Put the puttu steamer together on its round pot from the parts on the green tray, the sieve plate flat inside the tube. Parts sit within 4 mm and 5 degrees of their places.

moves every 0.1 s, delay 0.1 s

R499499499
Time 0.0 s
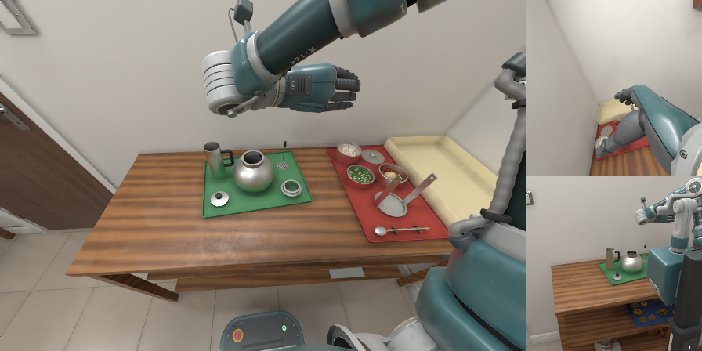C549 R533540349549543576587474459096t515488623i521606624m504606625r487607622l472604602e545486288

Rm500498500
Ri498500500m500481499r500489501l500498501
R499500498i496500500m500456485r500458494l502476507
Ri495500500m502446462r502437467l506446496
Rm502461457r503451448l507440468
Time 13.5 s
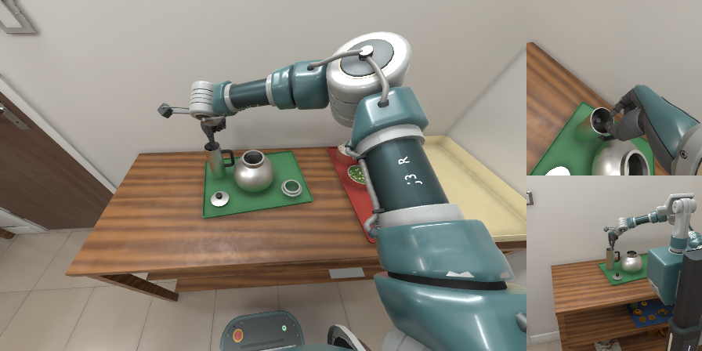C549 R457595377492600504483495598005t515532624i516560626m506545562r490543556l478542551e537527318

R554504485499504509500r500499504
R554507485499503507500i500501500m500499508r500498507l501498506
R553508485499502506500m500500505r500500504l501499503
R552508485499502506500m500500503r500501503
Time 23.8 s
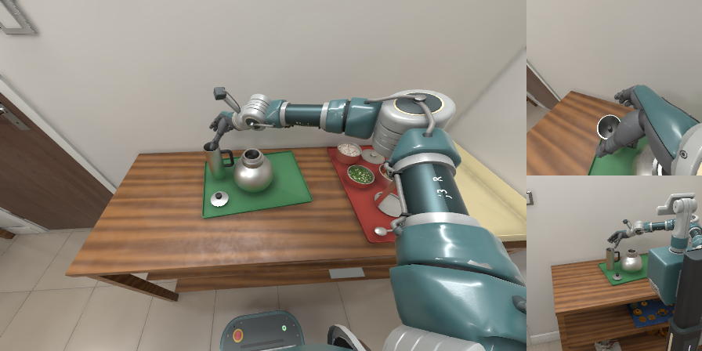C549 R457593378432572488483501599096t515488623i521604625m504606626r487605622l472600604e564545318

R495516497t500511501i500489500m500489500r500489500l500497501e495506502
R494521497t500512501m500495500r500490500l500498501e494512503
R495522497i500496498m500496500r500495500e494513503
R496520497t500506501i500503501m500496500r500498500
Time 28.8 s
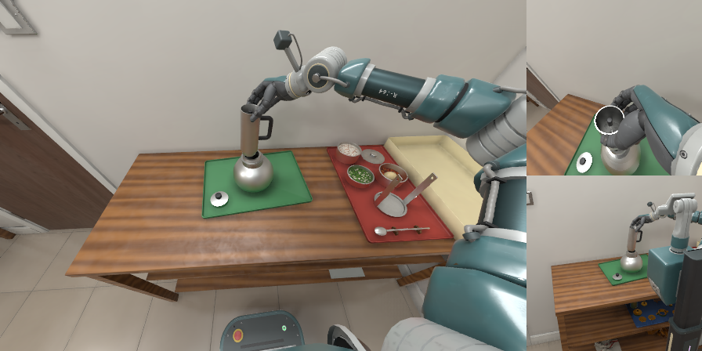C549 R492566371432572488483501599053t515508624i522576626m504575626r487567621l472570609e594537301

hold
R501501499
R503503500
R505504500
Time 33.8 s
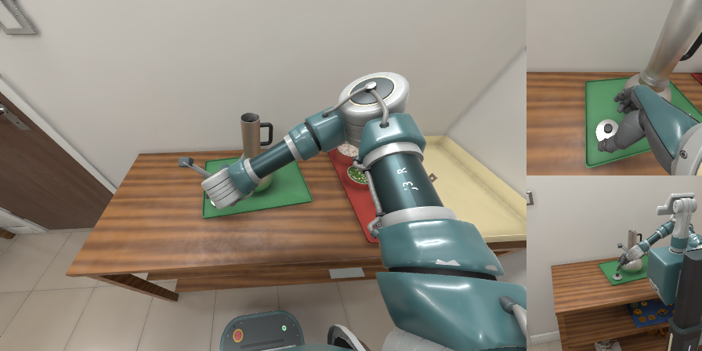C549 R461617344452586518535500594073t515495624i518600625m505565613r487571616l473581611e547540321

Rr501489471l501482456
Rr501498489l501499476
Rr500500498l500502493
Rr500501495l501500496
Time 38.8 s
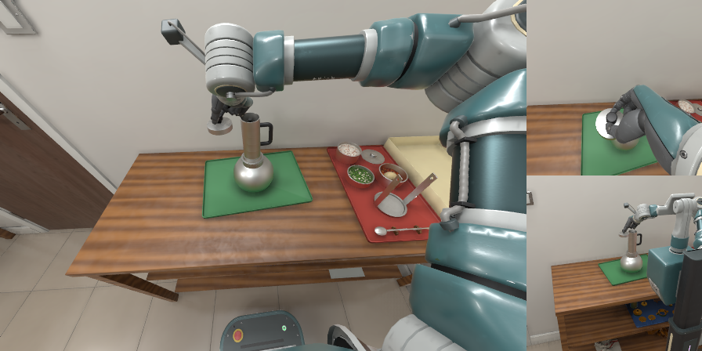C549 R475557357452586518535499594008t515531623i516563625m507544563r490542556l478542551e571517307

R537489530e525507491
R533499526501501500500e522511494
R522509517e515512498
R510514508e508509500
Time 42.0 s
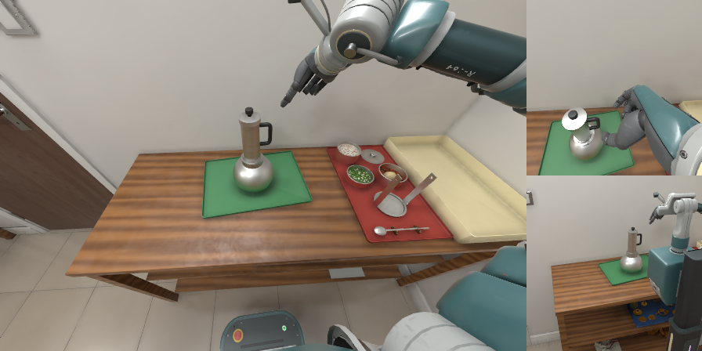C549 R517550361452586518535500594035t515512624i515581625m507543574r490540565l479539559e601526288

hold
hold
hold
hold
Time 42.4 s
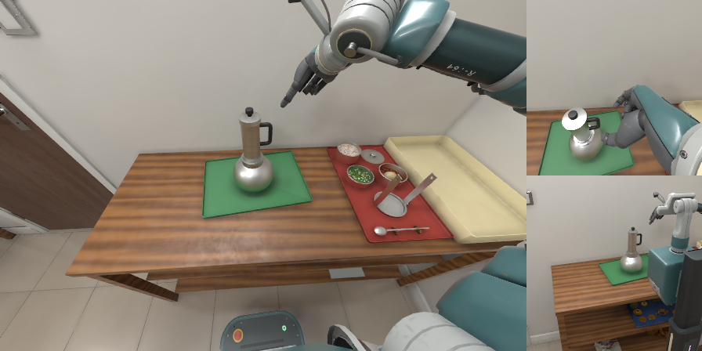C549 R517550361452586518535500594036t515511625i515581625m506543574r490540566l479539560e601526288

hold
hold
hold
hold
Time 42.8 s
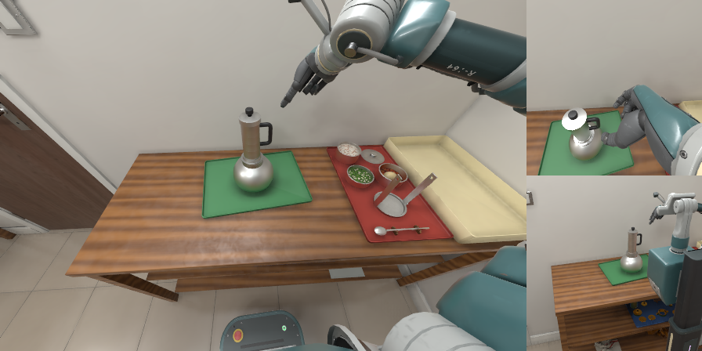C549 R517550361452586518535500594036t515511625i515581625m506543574r490540566l479539560e601526288

done
